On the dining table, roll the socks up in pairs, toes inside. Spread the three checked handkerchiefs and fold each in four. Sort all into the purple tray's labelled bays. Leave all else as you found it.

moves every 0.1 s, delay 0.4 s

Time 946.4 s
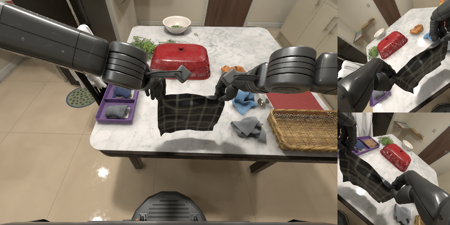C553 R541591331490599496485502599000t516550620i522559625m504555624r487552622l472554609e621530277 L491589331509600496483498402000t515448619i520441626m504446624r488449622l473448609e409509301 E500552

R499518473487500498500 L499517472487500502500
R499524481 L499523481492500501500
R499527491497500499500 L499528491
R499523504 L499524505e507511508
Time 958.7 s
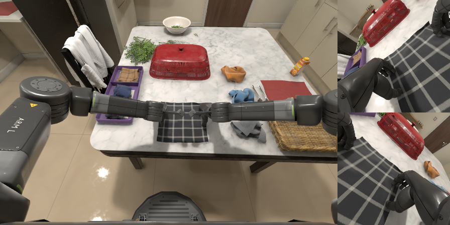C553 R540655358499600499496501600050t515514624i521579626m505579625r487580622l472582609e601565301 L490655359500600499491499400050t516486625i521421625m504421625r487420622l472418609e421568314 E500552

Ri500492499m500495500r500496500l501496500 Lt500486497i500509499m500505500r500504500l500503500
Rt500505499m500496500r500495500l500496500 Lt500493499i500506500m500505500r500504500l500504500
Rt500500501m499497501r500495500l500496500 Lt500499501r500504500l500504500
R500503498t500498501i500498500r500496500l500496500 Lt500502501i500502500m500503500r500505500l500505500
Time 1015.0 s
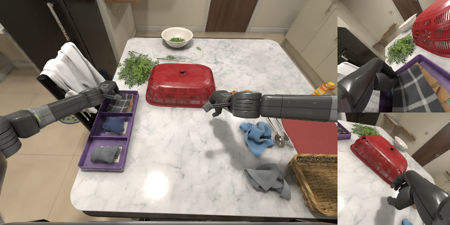C553 R545624348499599510490489599026t515527624i521567625m504568625r487568622l472570610e617552287 L426648395503594533491533406000t514453623i522448626m504449625r488453622l473451610e389579292 E500552

L500505499t505477487i496514493
L500504499
L500505499i499515493
L500505499
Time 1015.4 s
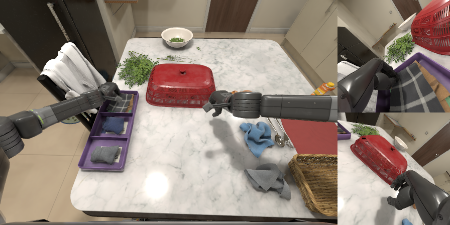C553 R545624348499599511490489599026t515527624i521567625m504568625r487568622l472570610e617553287 L426651395503594533491534406000t513449621i522451624m504448625r488453622l473452610e390581292 E500552

L500504499
L500499499
hold
hold
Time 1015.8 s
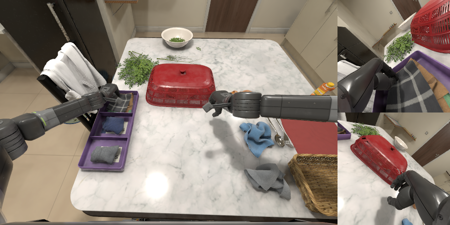C553 R545624348499599511490489599026t515527624i521567625m504568625r487568622l472570610e617553287 L426653395503594534491534406000t512449621i520451624m504447625r488453622l473452610e391582292 E500552

L500500500
hold
hold
L500495499
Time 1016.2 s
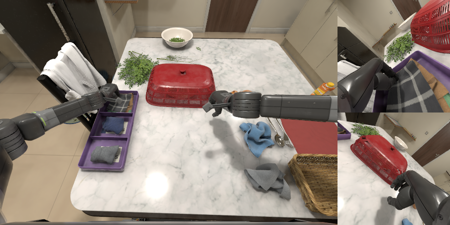C553 R545624348499599510490489599026t515527624i521567625m504568625r487568622l472570610e617553287 L426653395503594534491534406000t512449621i520451625m504447625r488453622l473452610e391582292 E500552

L500491498
L500487497
L500483497t506478488l500499500
L500479497498500500500t505486493i499510496m500506497r500498500l499497500
L501477496496500500500t504500500i500501499m500502499r500494500l499495500
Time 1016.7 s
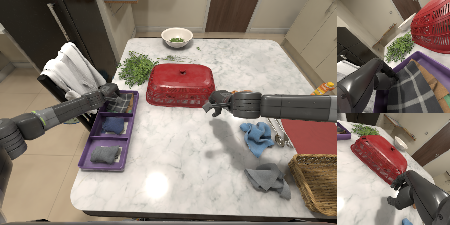C553 R545624348499599510490489599026t515527624i521567625m504568625r487568622l472570610e617553287 L426652395503594534491534406000t512449621i520451625m504447625r488453622l473452610e391582292 E500552

L501474496496500500500t503513503i500492501m500496500r500493500l500490500
L503474494495500500500t503511503i500495500m500498500r500494500l500496499
L503474492494500501500t502516503i501491501m500493501r500492500l499492500
L504476489494500501500t501508501i501497500m500498500r500496500l500497500
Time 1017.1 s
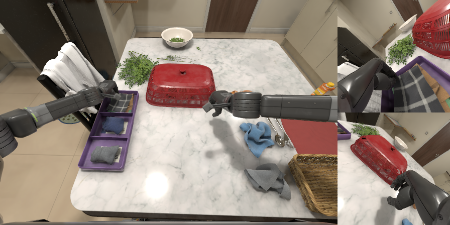C553 R545624348499599511490489599026t515527624i521567625m504568625r487568622l472570610e617553287 L426645394503595532491532406000t512450621i520451625m503447625r488452622l472450610e388578291 E500552

L504478486494499500500t501508500i500493500m501493500r500492500l500493500e493478500
L504479484493499500500t501502501i499498500m501498500r500498500l501497500e493479498
L504480481493499501500t501506501i499493500m500493500r500493500l500493500
L504482480493499501500t500505500r500494500l500494500
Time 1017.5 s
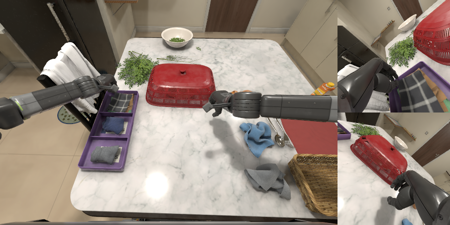C553 R545624348499599510490489599026t515527624i521567625m504568625r487568622l472570610e617553287 L427634390502597524491524403008t514465624i522442626m503442626r488442622l472440609e384567292 E500552

L504489487r500495500
L502495495
Lt500501500
hold
